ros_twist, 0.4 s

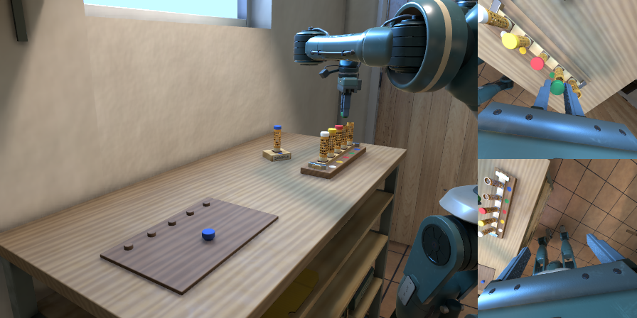R 399 -121 377, 0 0 -100, 0 -100 0, 110. L 557 157 169, 0 0 -100, 98 -18 0, 26. Base. Camera -690 648 392, 95 -9 -29, -10 -100 0

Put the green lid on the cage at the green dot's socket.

right_twist: {linear: {x: 0.000, y: 0.000, z: 0.000}, angular: {x: 0.00, y: 0.00, z: 0.00}}
right_gripper: {position: 0.110}
left_twist: {linear: {x: 0.009, y: -0.012, z: -0.046}, angular: {x: 0.00, y: 0.00, z: 0.00}}
left_gripper: {position: 0.024}
cmd_vel: {linear: {x: 0.000, y: 0.000}, angular: {z: 0.000}}
